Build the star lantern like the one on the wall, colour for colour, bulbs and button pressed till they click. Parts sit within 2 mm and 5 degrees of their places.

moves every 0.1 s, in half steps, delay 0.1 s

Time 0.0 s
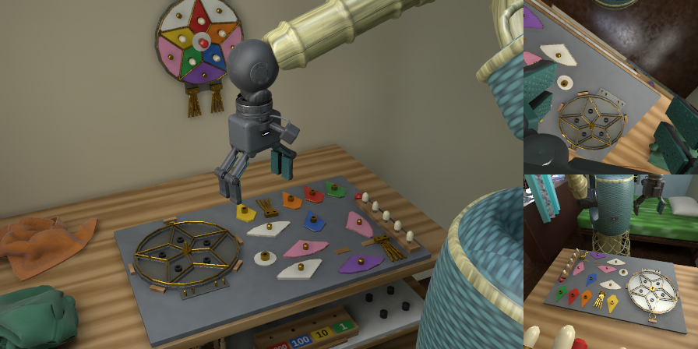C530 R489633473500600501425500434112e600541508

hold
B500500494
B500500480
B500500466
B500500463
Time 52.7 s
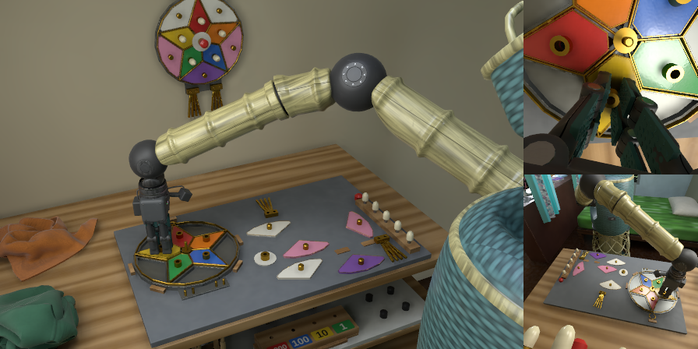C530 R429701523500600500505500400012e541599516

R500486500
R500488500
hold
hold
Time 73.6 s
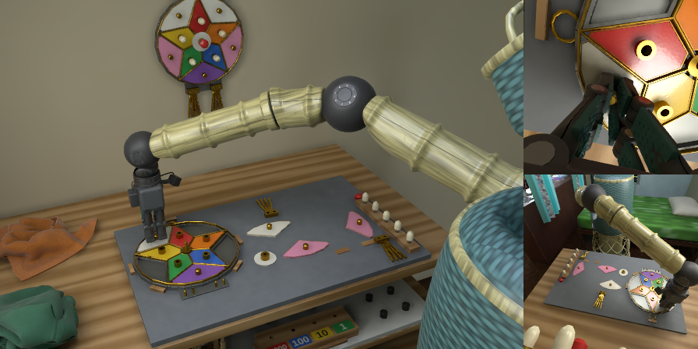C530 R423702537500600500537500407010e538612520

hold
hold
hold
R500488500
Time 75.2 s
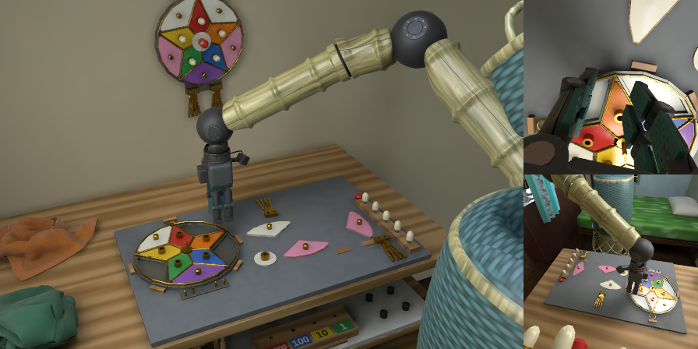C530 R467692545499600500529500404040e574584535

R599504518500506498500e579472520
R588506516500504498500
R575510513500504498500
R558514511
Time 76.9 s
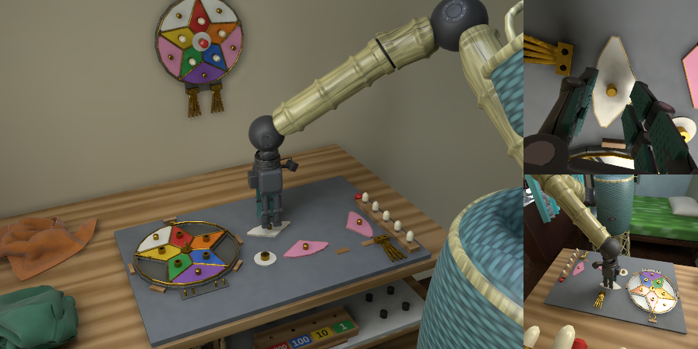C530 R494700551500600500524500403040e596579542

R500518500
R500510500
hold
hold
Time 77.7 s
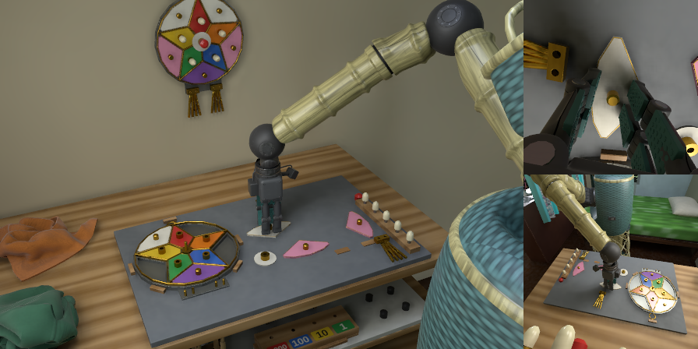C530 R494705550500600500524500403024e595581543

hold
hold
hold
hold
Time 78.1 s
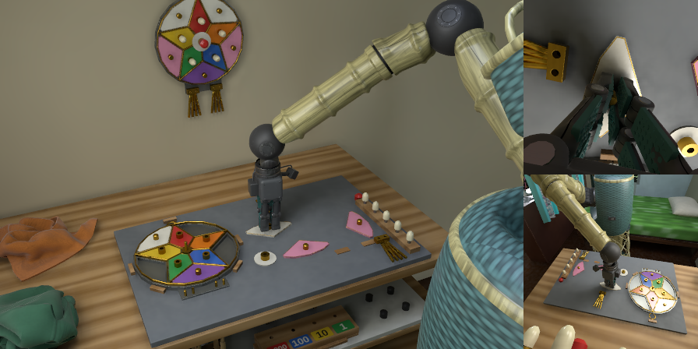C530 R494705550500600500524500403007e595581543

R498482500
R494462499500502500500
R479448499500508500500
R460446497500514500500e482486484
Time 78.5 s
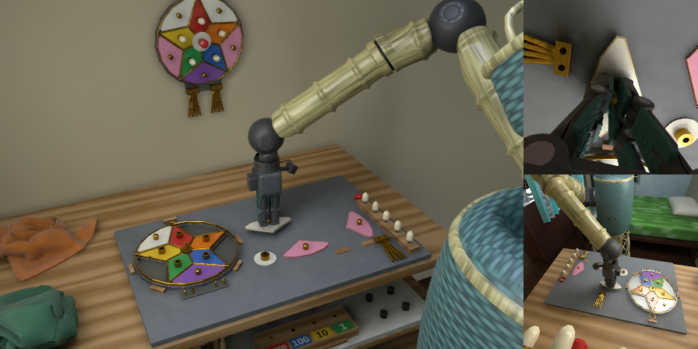C530 R493700550500600500522500402007e595579542

R437456496500524500500e458494479
R419468497500532500500e436502472
R412482494500534500500e423510469
R413494496502536500500e423516469
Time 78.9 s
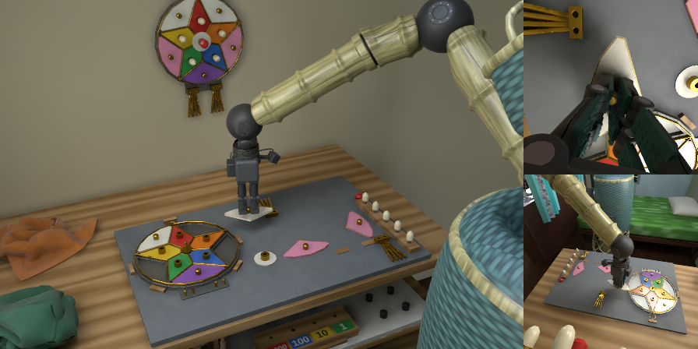C530 R479691550500600500503500400007e587577537

R413500498502536500500
R413502496500534500500
R417506495500530502500
R423508496500524502500
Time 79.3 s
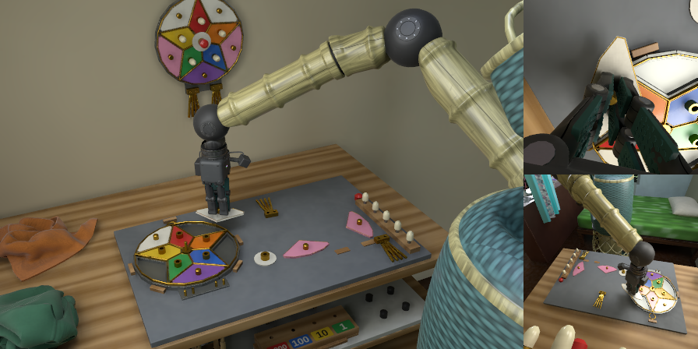C530 R458691549500600500475500403007e566584529

R442514497500516502500
R459520500500508502500
R480514501
hold
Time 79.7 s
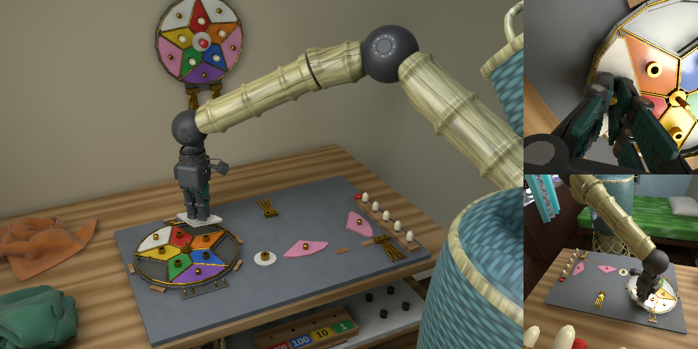C530 R449694548500600500468500405007e558589526

R500498500502500500500
hold
hold
R502508500
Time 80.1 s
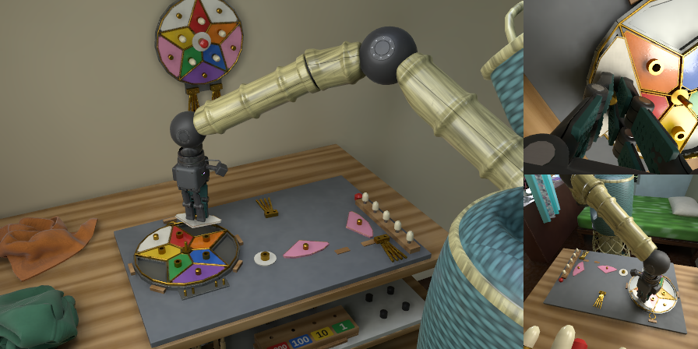C530 R448695548500600500468500405007e557589526

R504516499500498500500
R502520500e501514512
R500520500500498500500e501514512
R502518500e499510506
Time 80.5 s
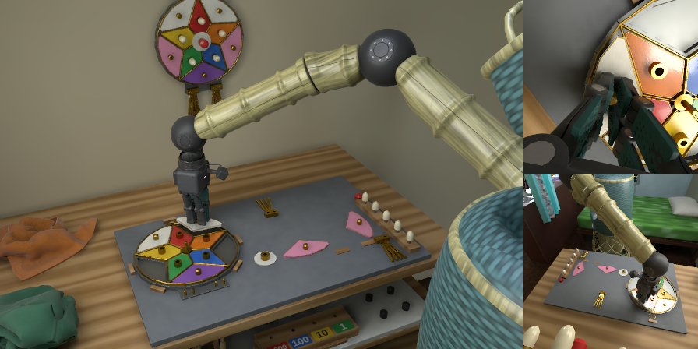C530 R449698548500600501469501405007e557591527

R502516500e499506502
R500512500e498506500
R500510500e496506501
R500512500e496506501
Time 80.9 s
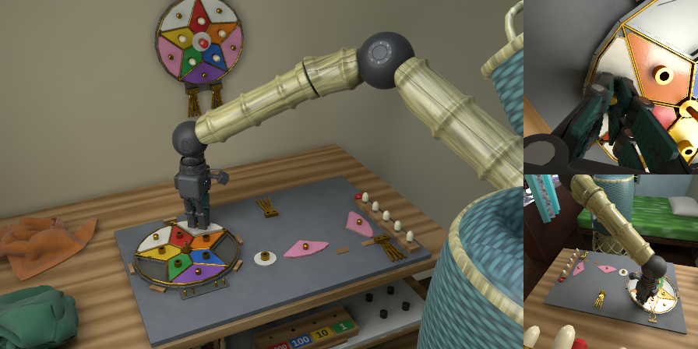C530 R449701548500600500469500405007e557592528

R500508500e498502500
hold
hold
R500504500500500500514
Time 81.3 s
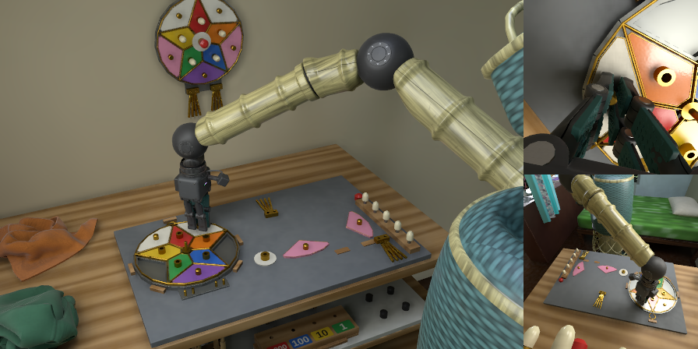C530 R449702548500600500469500405007e556593528

hold
hold
hold
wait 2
R500486500
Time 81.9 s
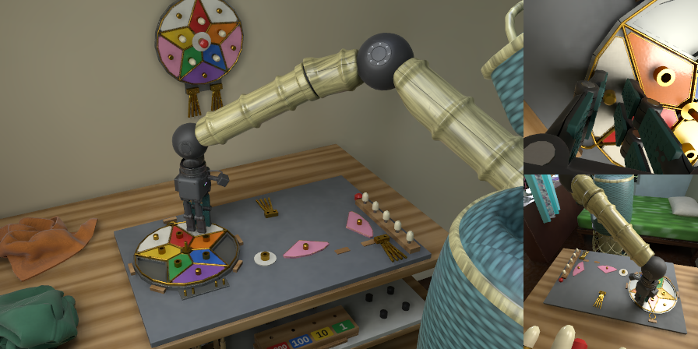C530 R449702548500600501470500405021e556593528

R504466501500500500519
R527456502500498500500
R558460501500492500500
R587472504498484500500
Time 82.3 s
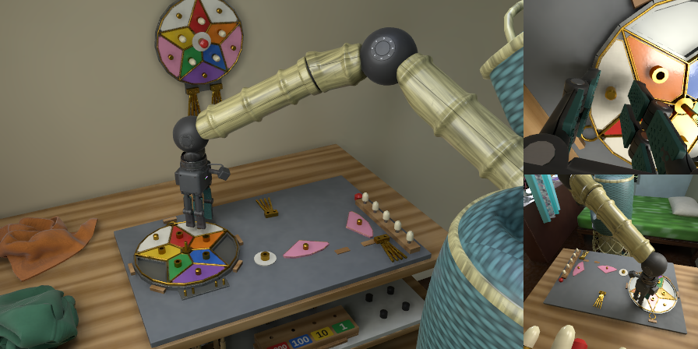C530 R451696548500600501470501405041e559589527

R604482504498478500500e592454532
R610490503500472500500e599460534
R612492502500468500500e598466532
R612494504500466498500e600472530
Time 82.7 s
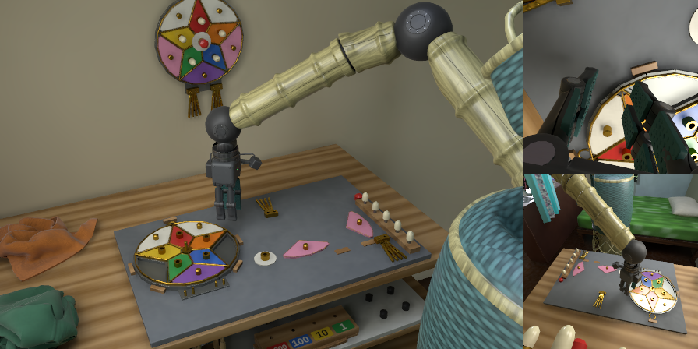C530 R472692549499600501485501401040e578578533

R612496504500464498500
R610498505500462498500
R608500503500460498500
R608500503500460500500e605498528
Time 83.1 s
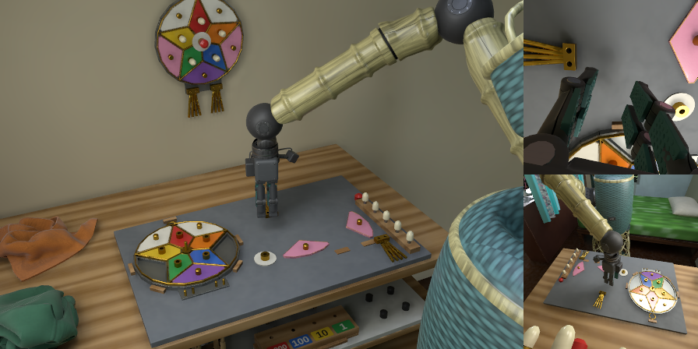C530 R496691550500600501511501401040e599572539

R608500505498462500500
R611500507498462499500
R612502504500464498500
R612504502501466498500e611508511
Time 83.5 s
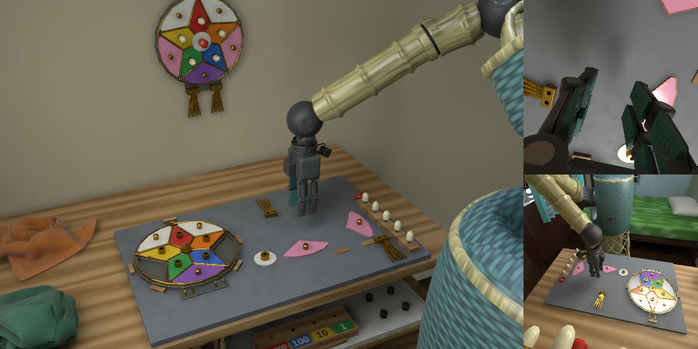C530 R519692552499600500539500408040e623572544

R610504503500470498500
R600508505500476498500
R585510504500480500500
R564512503500488498500
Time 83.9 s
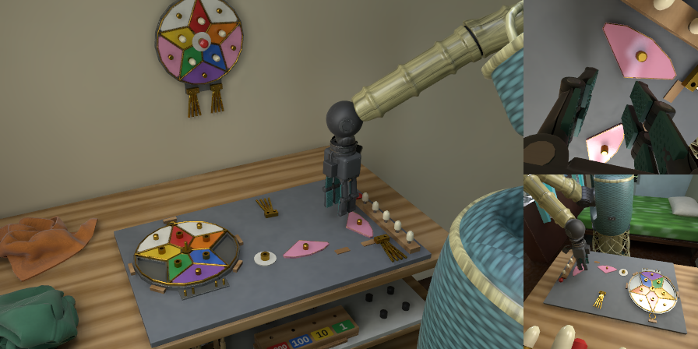C530 R542693553499600500558501419040e646574545

R548514503500494498500
R525510502
hold
hold
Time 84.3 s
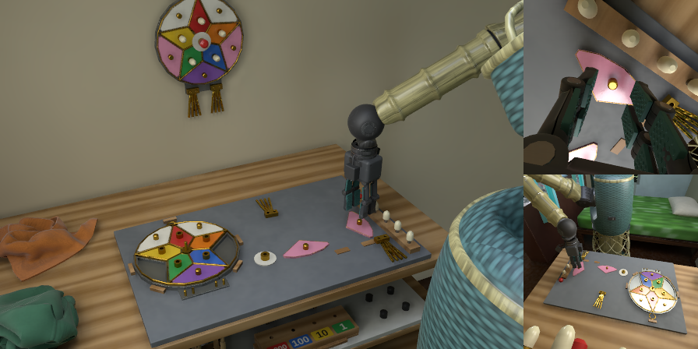C530 R553695553499600500563500423040e657576545

hold
R500510500e499508506
R502520500
R500528500
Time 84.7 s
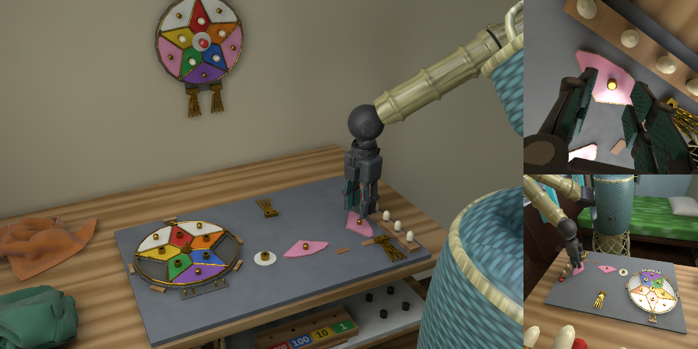C530 R553696553500600500563500423040e657576545

R498530499
R500528498
R502526500
R500518500
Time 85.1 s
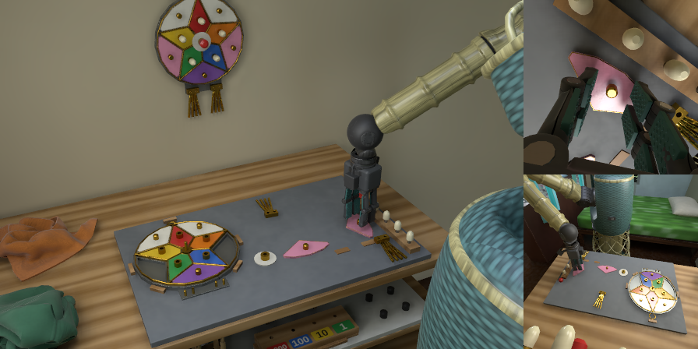C530 R553702553500600500563500423040e654578547

R500510500
R500504498
hold
hold
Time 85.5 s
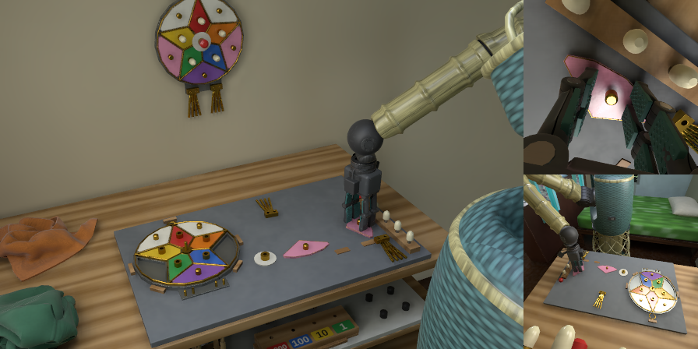C530 R554705553500600500563500423040e653579548

R498500500500500500460
hold
hold
hold
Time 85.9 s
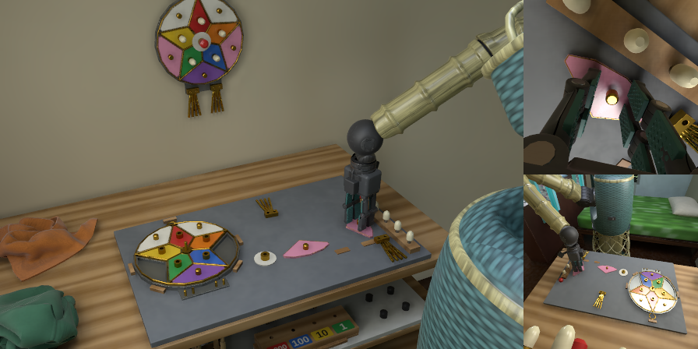C530 R553705553500600500563500423024e653579548

hold
hold
hold
hold
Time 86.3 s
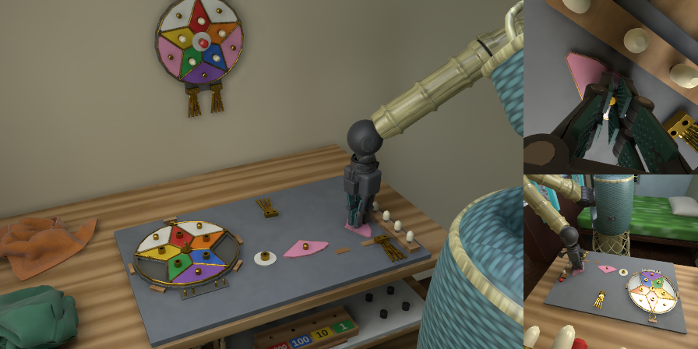C530 R553705553500600500563500423007e653579548

R498482499e510498498
R491464496e510492491
R473452490e489482488
R449452485500502500500e465478490
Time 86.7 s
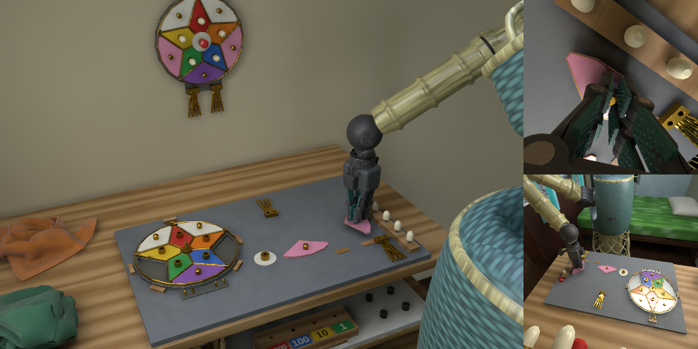C530 R552700553500600500563500423007e654578547

R425460479500504498500e435476493
R409472472500504500500e415480496
R400480470500506500500e404484494
R396486469500506500500e402490493
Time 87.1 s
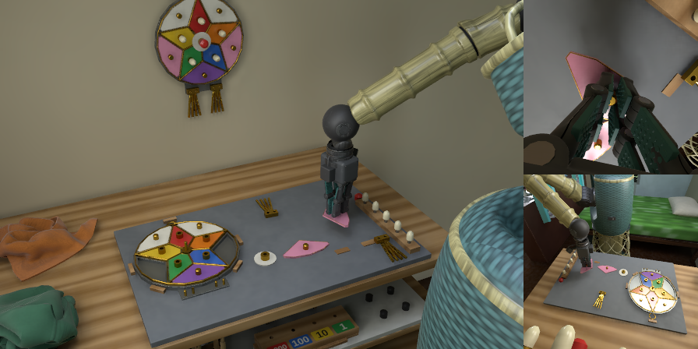C530 R533692547500600500561500420007e636572545

R396492467500506502500e402496493
R396494467500506502500e403498490
R396498469500508502500e400502487
R396500469500508502500e402506484
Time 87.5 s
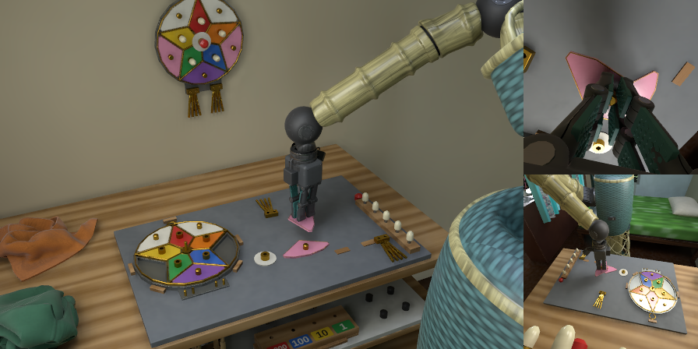C530 R513691541500600500557500418007e619572543

R396500469500506500500e404510484
R396500469500506500500e405514481
R396504469500506502500
R400506470500506502500
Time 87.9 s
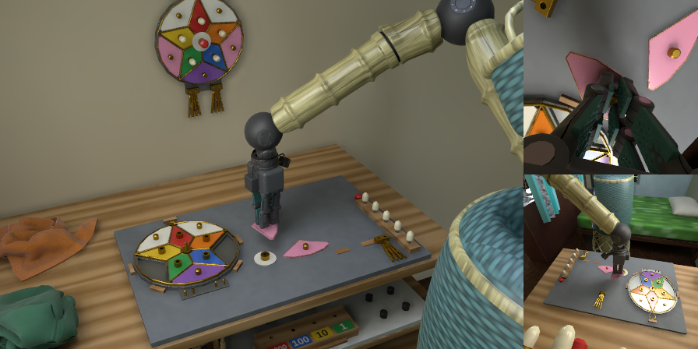C530 R490691534501600500553500415007e598574539

R409506472500504502500
R420508476500504502500e432524483
R441512483
R458514489
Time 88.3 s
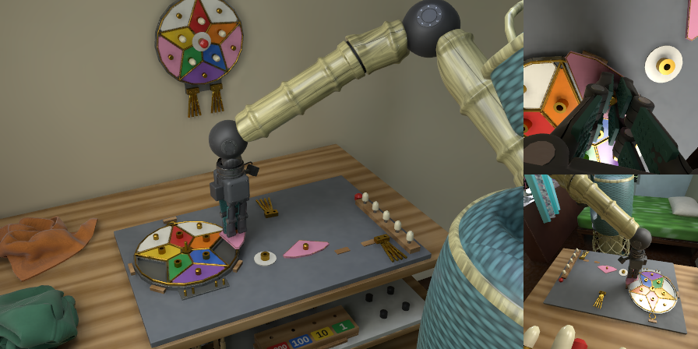C530 R472693528501600500550500414007e580578534

R478510495
R493504497
hold
hold
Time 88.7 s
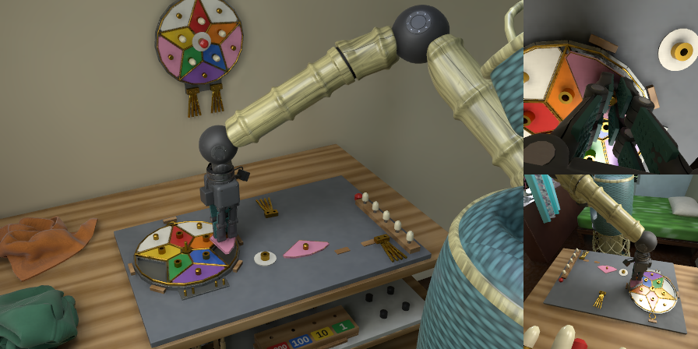C530 R468695527500600500550500414007e574581533

hold
hold
R500506500
R500516500500498500500
R500520500
